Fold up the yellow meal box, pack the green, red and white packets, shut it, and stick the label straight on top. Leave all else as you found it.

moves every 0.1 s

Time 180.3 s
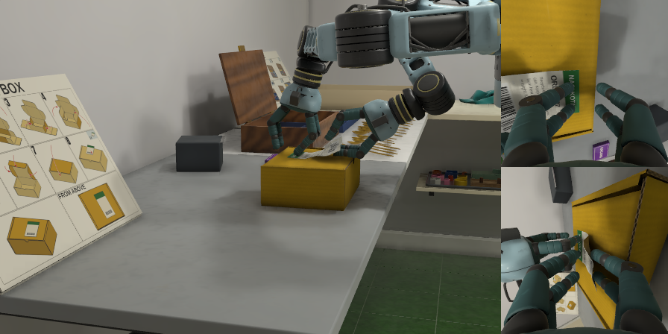C512 R545559603416547526545588487016t519484631i519517631m481520631r481485631e586491652 L521562611476597507407475528030t519524631i519477631m481478631r481524631e547506532

Rm500498500r500499500
Rm500498500 Li500494502m500493502
Rm500497500 Li500493502m500492502
R499500500
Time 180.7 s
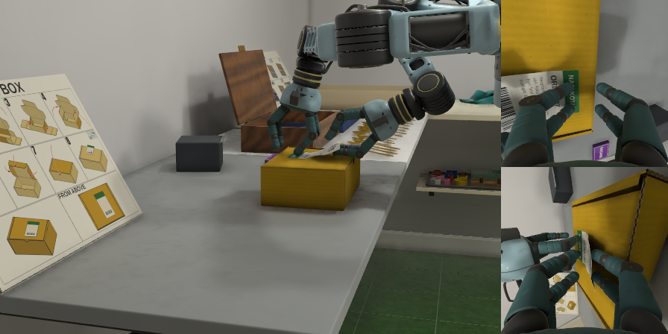C512 R545559603416547526545588487016t519484631i519516631m481518631r481484631e586491652 L521562611476597507407475528031t519524631i519477631m481477631r481524631e547506532

hold
Rm500499501 Li500493502m500492502
Lm500491502
Li500492502
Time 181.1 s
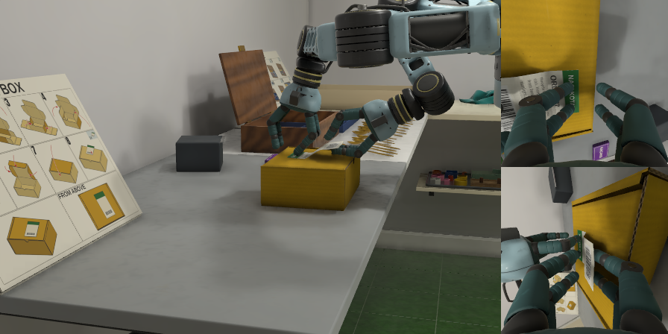C512 R545559603416547526545588487016t519484631i519516631m481516631r481484631e586491652 L521562611476597507407475528031t519524631i519477631m481477631r481524631e547506532

hold
hold
Li500492502m500491502
R502500500 L501507499m500490502
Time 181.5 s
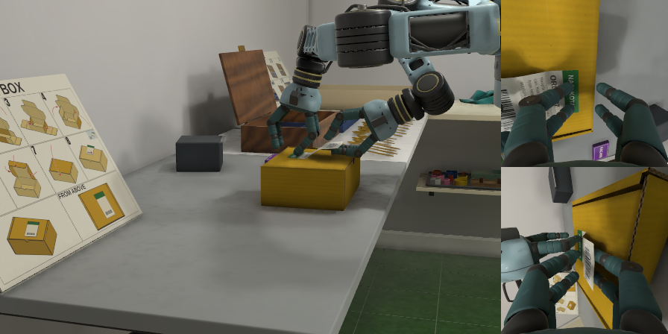C512 R545559603416547526545588487016t519484631i519516631m481516632r481484631e586491652 L521562611476597507407475528031t519524631i519477631m481477631r481524631e547506532

R503500500m500500499 L501509499i500491502
R505500499 L501510499
R507499498
R509499497 Lm500489502
